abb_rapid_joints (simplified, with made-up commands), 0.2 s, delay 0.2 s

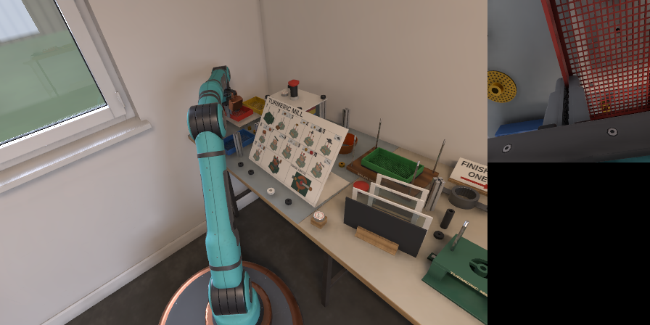R joints -59 28 70 0 82 141, 510 745 82, 0 0 -100, 99 13 0, 3. Base. Camera -16 -495 754, 33 73 -60, 85 -51 -15
MoveAbsJ [-58.9,27.8,70.5,-0.1,81.7,141.2], v10, fine, tool0;
g_MoveTo 3.2;
Set_base [0.0,0.0,0.0];

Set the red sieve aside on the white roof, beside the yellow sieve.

MoveAbsJ [-59.4,30.4,67.8,0.3,81.4,144.1], v60, fine, tool0;
g_MoveTo 3.3;
